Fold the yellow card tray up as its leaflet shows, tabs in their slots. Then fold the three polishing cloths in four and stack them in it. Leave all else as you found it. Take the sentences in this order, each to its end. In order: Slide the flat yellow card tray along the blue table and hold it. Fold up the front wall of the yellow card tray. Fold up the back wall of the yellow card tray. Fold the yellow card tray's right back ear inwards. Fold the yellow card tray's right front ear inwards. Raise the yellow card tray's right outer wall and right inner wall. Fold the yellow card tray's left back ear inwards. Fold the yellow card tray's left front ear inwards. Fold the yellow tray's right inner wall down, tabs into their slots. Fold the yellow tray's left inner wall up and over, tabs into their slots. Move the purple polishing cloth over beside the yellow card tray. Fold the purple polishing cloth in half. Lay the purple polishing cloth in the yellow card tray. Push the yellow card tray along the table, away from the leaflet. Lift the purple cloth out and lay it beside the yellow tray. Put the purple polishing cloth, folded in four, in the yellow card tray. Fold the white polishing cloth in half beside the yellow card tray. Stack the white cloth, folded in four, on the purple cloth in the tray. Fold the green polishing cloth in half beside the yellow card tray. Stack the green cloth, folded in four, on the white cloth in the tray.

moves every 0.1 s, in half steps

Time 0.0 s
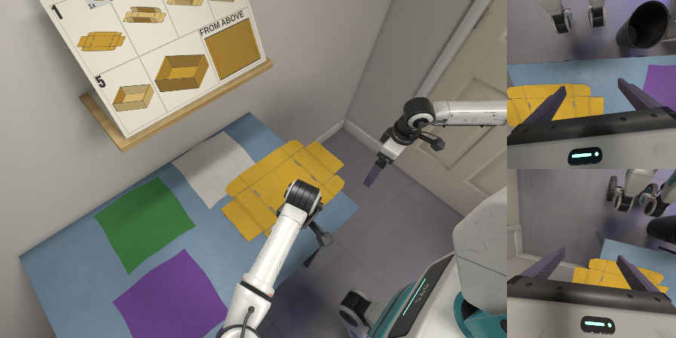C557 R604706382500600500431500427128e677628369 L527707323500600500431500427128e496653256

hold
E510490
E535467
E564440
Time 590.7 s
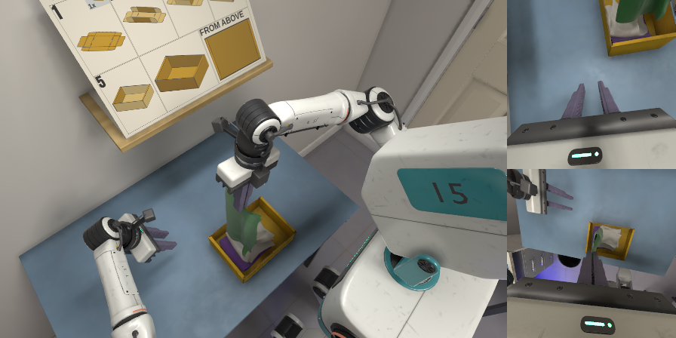C557 R493666330487598488574518565002e566625370 L440726330532591528565500424033e461662249

R474518478
R483520486
R491520492
R496516496
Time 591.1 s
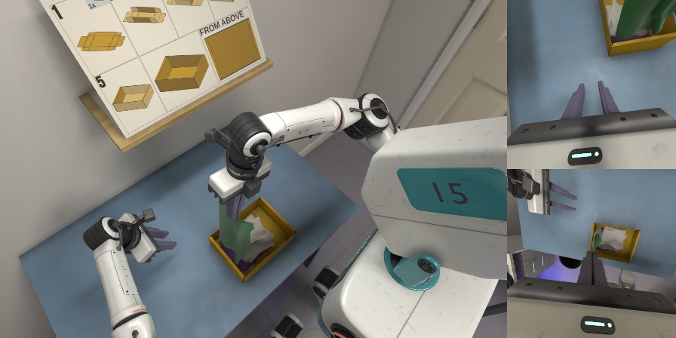C557 R490671327486598488574518565002e563627367 L440726330532591528565500424033e461662249

R497512497
hold
R500502500
hold
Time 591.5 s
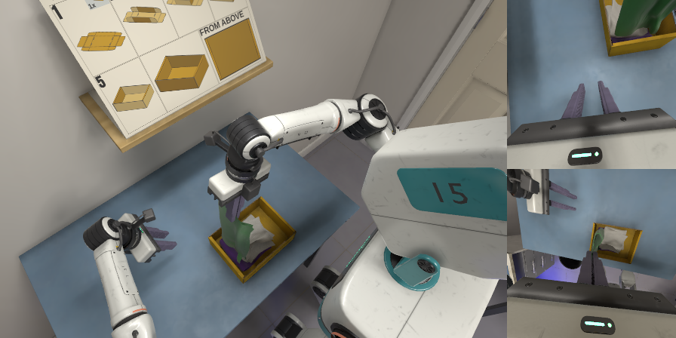C557 R490672326486598488574518565002e563627367 L440726330532591528565500424033e461662249

hold
hold
hold
hold
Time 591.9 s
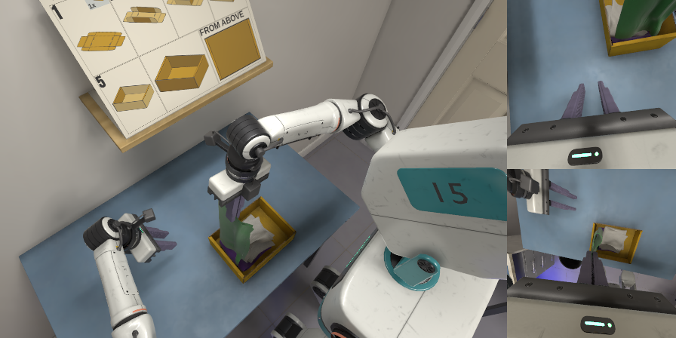C557 R490672326486598488574518565002e563627367 L440726330532591528565500424033e461662249

R500508500501502499500
R500516500
R503518500501500499500
R504516501
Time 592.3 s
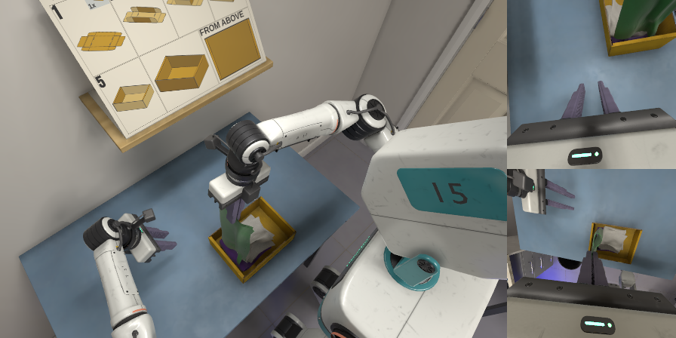C557 R490675326487599489574517565002e562628368 L440726330532591528565500424033e461662249

R506516506501500499500
R510514510
R513510512501500499500
R517508514
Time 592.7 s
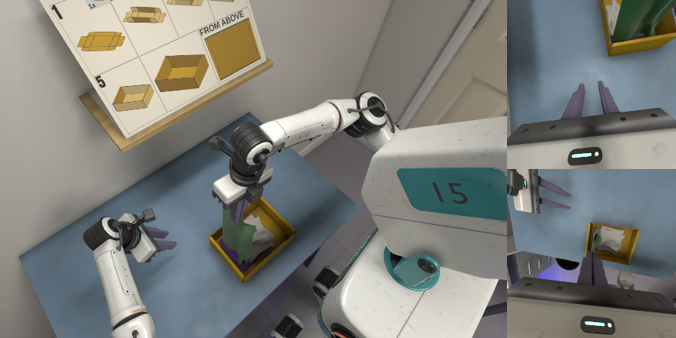C557 R492678329488599490575516565002e564629371 L440726330532591528565500424033e461662249

R519508515501500499500
R520508517
R522508518500500497500
R523508519
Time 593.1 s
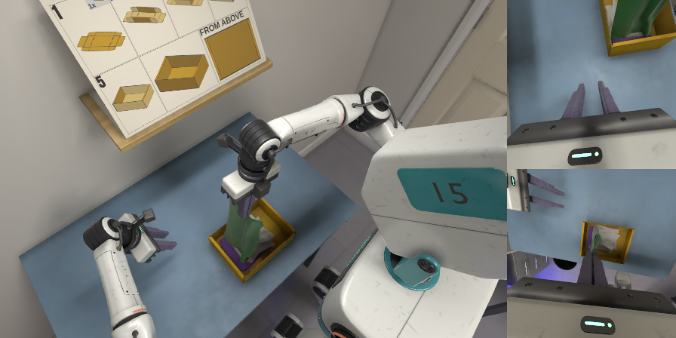C557 R497680332489599490575515565002e567630375 L440726330532591528565500424033e461662249

R522512518501500499500
R520516519503500497500
R519520518
R520524517
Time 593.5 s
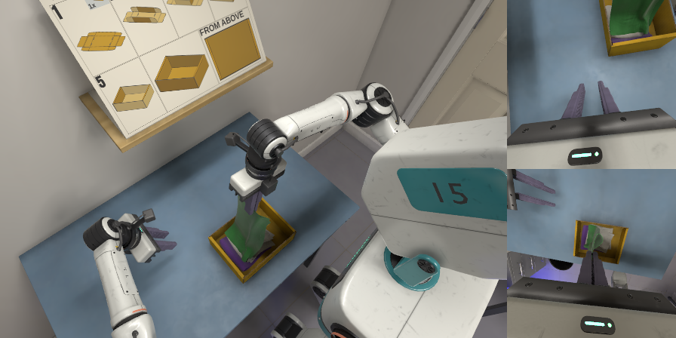C557 R501683336490599491575513565002e570631380 L440726330532591528565500424033e461663249

R520526517e520504522
R520526517501500499500
R520526517
R520528517
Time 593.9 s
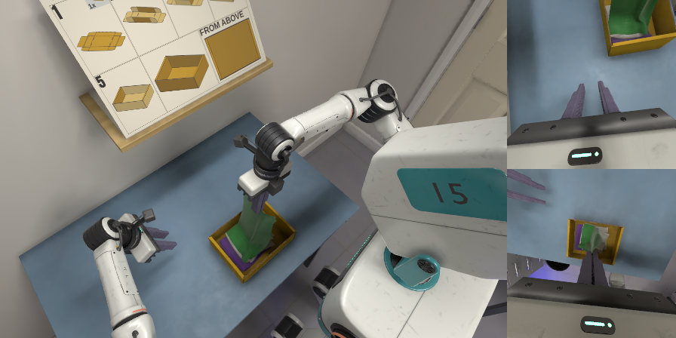C557 R506689340490599492575513565002e574632385 L440726330532591528565500424033e461663249

R517530517501500499500
R516532515
R516532512500500497500
R516532512
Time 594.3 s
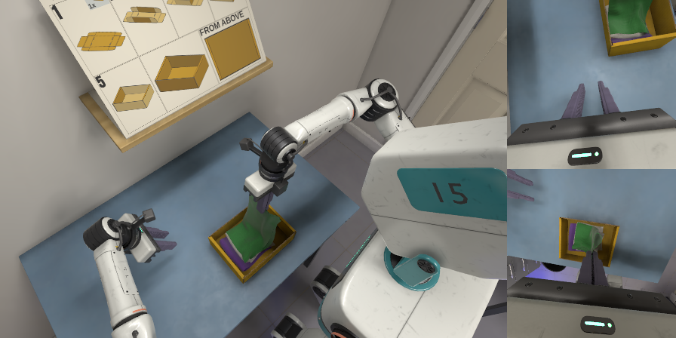C557 R509696343492599492575512565002e577635389 L440726330532591528565500424033e461663249

R512532511501500499500
R507532507
R503528503501500499500
R501522501
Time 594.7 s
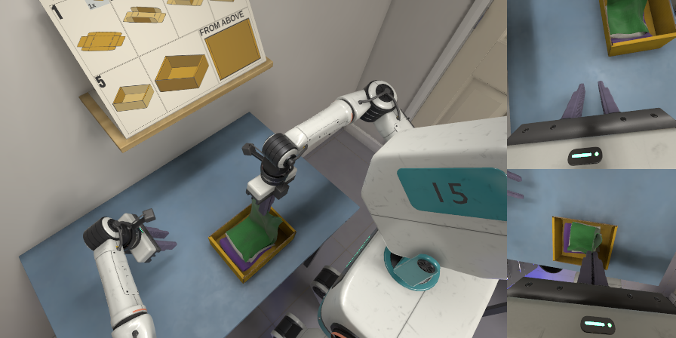C557 R511703345492599493575510565002e578638391 L440726330532591528565500424033e461663249

R500512500
R500504500
hold
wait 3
R497508497501500499500
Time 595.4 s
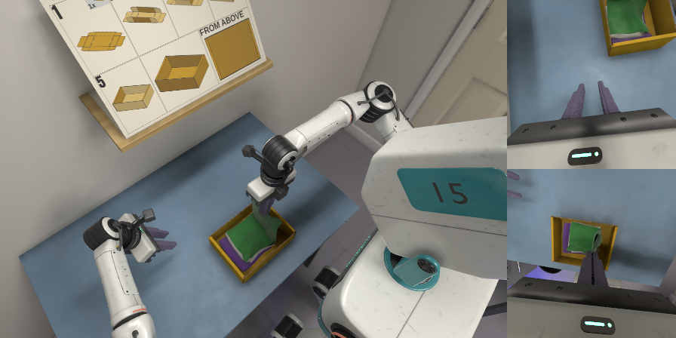C557 R511704345492599493575510565002e578639391 L440726330532591528565500424033e461663249

R493518496504500496500
R490524493506502494500
R487526493507504496500
R486528492507504496500
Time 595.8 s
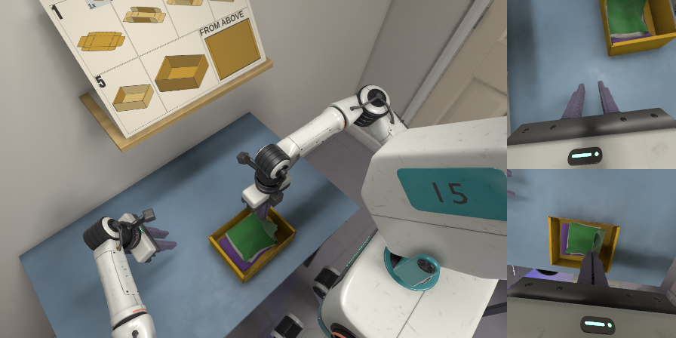C557 R509709343496600497577505564002e573640388 L440726330532591528565500424033e461663249

R483528489506502494500
R483528486504502493500
R483526486506502494500
R481524488507504493500
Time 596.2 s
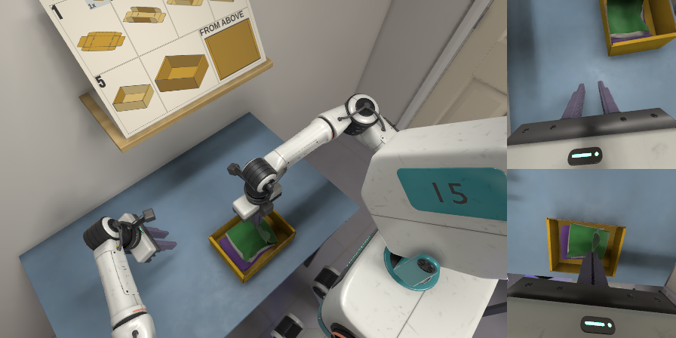C557 R505715341501600501578499563002e566642382 L440726330532591528565500424033e461662249

R481524488507504493500
R483524486506502494500
R483524486506502494500
R481522488506504494500
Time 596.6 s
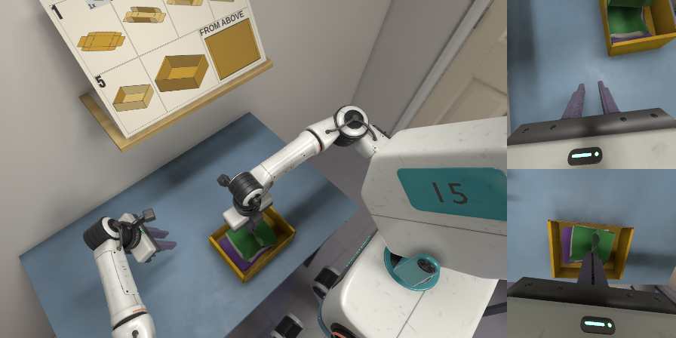C557 R501720338507600505579491561002e559645375 L440726330532591528565500424033e461662249

R483518489506504494500
R489514492506502494500
R490512493504502496500
R493508496
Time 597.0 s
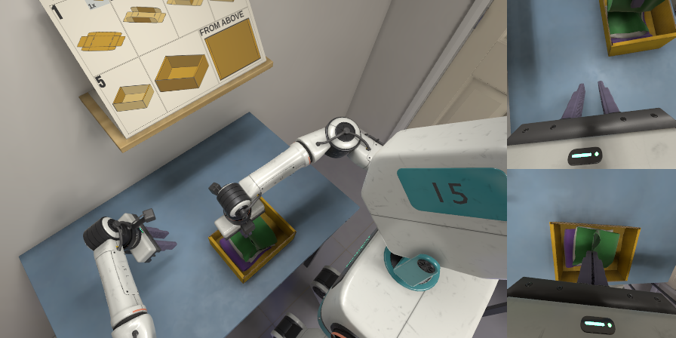C557 R498724336511599509580486558002e554648368 L440726330532591528565500424033e461662249

R496506499501502499500
R497502500
hold
hold
hold
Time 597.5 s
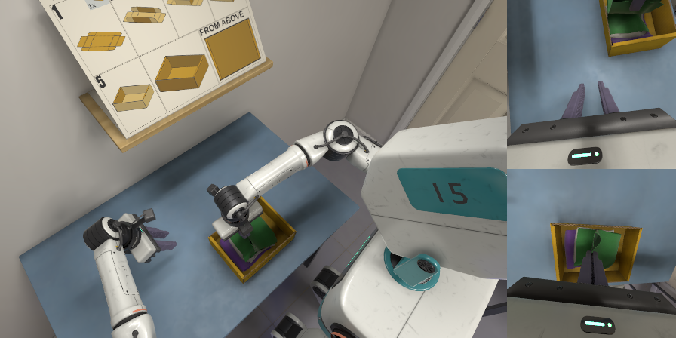C557 R497724336512599509580485558002e553648367 L440726330532591528565500424033e461663249

hold
R499500501
hold
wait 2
R496502496500502500500
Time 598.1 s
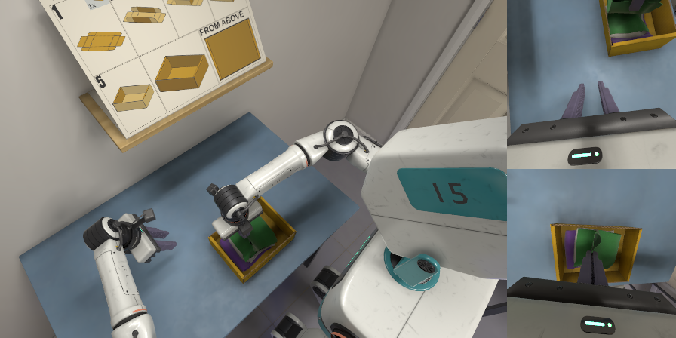C557 R497724336512599509580485558002e553648367 L440726330532591528565500424033e461663249

R491506492500502500513
R490508490
R490506490500500500528
R487504490
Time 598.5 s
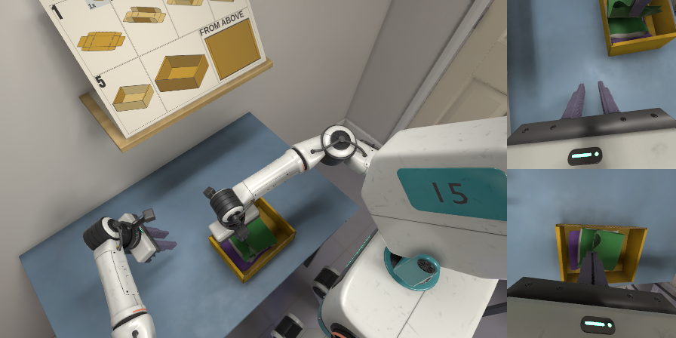C557 R495726334512599509581485557010e552650364 L440726330532591528565500424033e461663249

R486502489499500501530
R484500485497500503500
R483496486497500506500
R484488488496500507500
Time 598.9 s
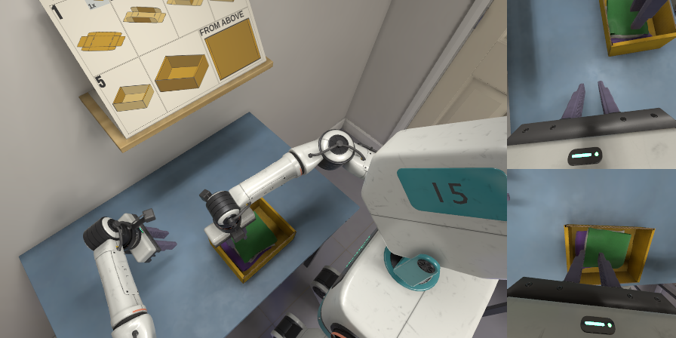C557 R491725331510599507581488557032e550650361 L440726330532591528565500424033e461663249

R490478490496500507500
R496470496496500507500
R500464500493500507500
R506462506492500509500
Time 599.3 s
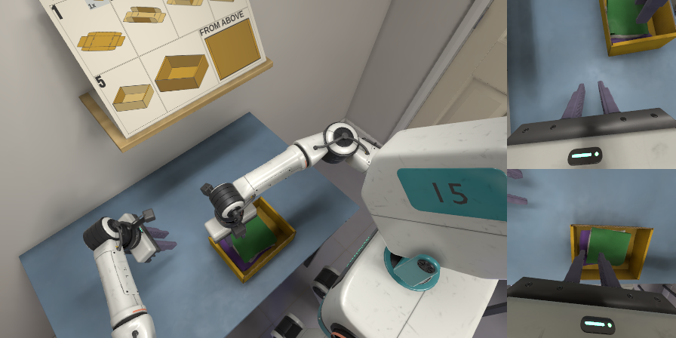C557 R491718330504600503582495558032e552647364 L440726330532591528565500424033e461663249

R509466508493500510500
R507480504
R501494501499500501500
hold
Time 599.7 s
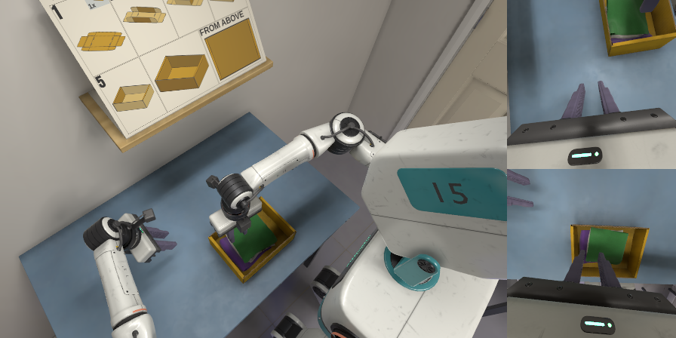C557 R492715331500600500582500558032e556644369 L440726330532591528565500424033e461663249

R500500500
R503498500500500500503
R511490508499500501500 L501496493
R524480518497498503506 L504492487500500500504
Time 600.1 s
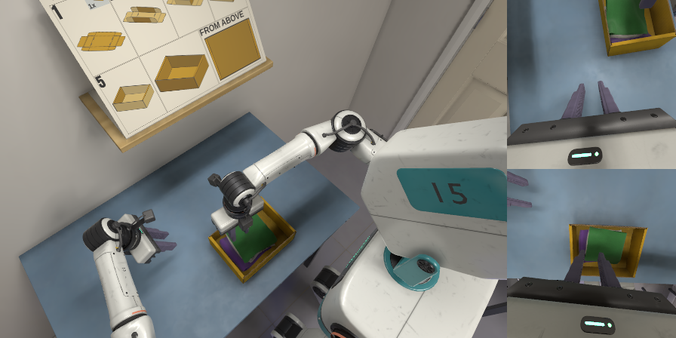C557 R493713332499600500582501558035e557644371 L441725329532591528565500424033e461662248

R533474523496498504500 L505488483
R536474526496498504505 L505488480499500501507
R540472530496498504500 L505488477
R543472533494496506504 L507486476500500500503
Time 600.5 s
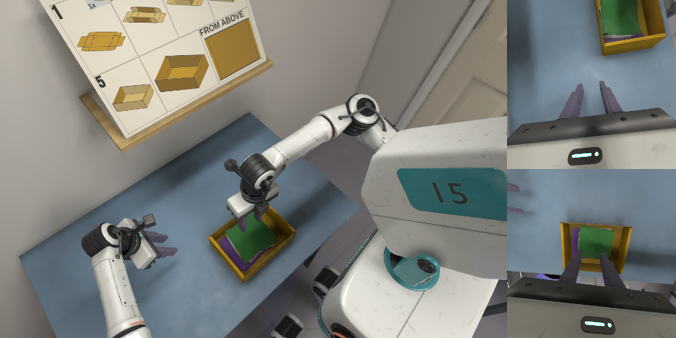C557 R502707338495600496580506559047e566640381 L442723325531591527566500424043e461661243

R547474537494496506500 L508484474499500499500
R550478540496498504504 L507484473497500500504
R552482542496498504500 L507484476
R552486541494498503504 L505484474500500500504
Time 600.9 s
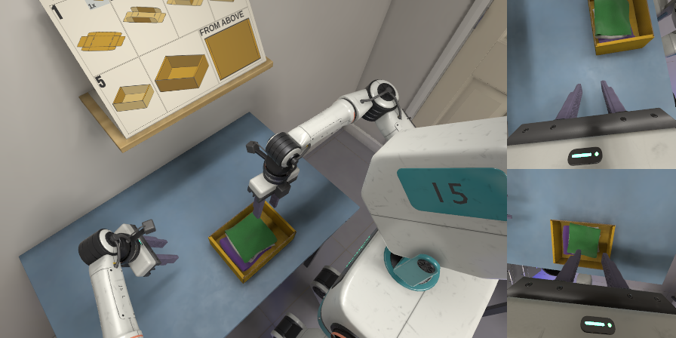C557 R513702347490599493579513561055e580639393 L443719319531591527566500425051e461660237

R552490544494498503500 L507484476
R552492544497498503504 L507482476499500501505
R555494544497498503500 L507480476
R555492544496498504504 L507480476499502501505
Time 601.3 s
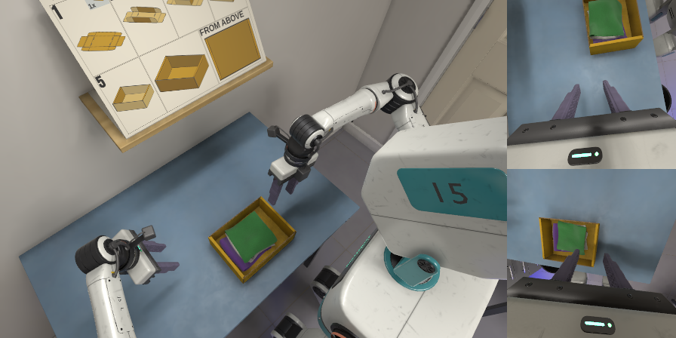C557 R525701357486598489577517561063e596641401 L445715314530592526566500425061e462658232

R553492546494498503500 L505482474
R552492544494498503504e575510520 L507482476499500499504
R552494544496498504500 L507482476
R553494546496498504504 L505480477499500501505
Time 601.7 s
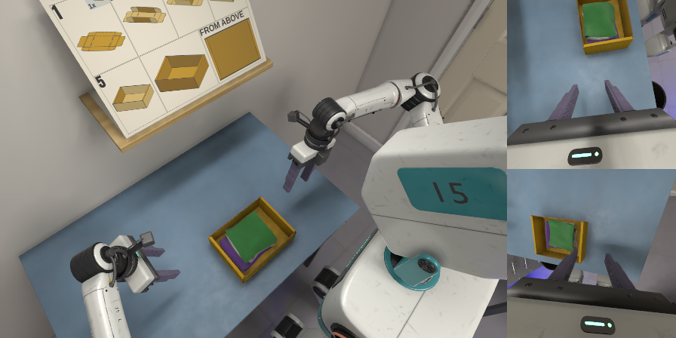C557 R536699367482597485575523562071e613644406 L446711308530592526566500424070e463657227

R553492546497498503500 L505480477
R552492544497498503504 L505482477499500501504
R550492543496498504500 L507482476
R549494542496498504503 L505482477499500499504
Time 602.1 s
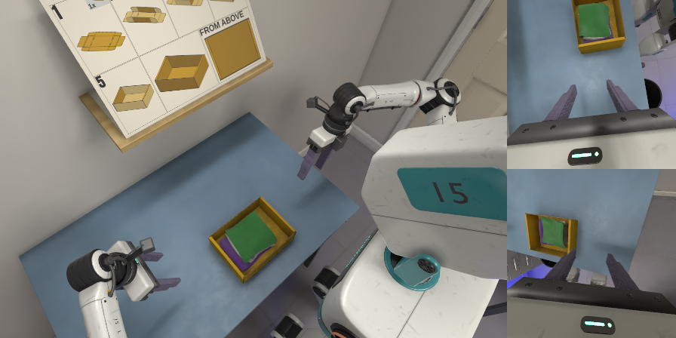C557 R548697377479596482573528562078e630649407 L447707303528593525566500424078e464656222

R545494537497498503500 L505484480
R540494533497498503500 L504486482500500500500
R534496528497498503500 L504488484
R529496525 L504490487499500501500
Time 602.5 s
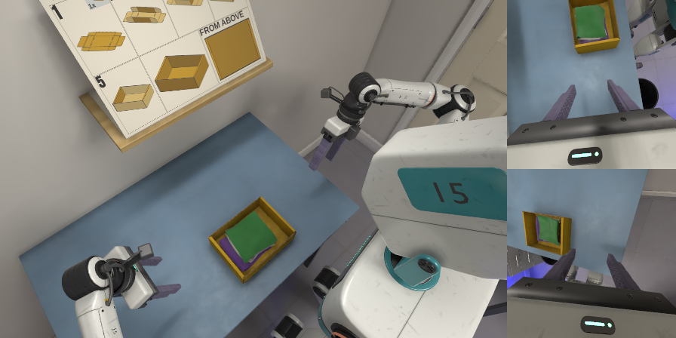C557 R556696383477595480572531562078e642653405 L448704299528593525566500425078e465656219

R516498515 L501494493
R506500506 L500498497500500500503
R500500500500500500500
hold
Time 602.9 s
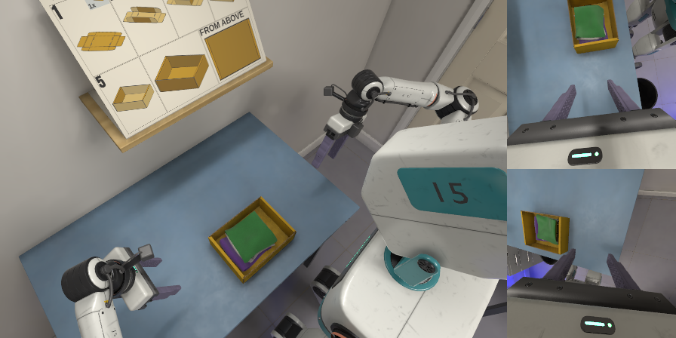C557 R557696385477595479572531563078e645654405 L448703299528593525566500425078e466656218

hold
L500500500500500500503
R500500500
hold
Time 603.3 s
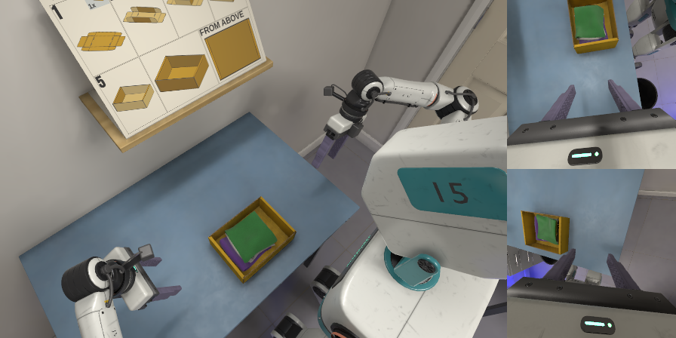C557 R557696385477595480572531563078e645654405 L448703299528593525566500425081e466656218

hold
hold
hold
hold
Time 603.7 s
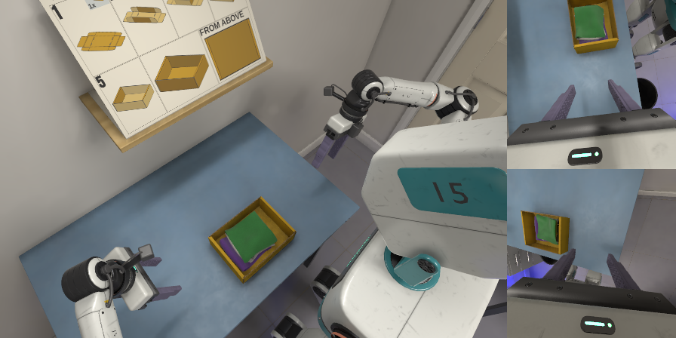C557 R557696385477595480572531562078e645654405 L448703299528593525566500425081e466656218

done
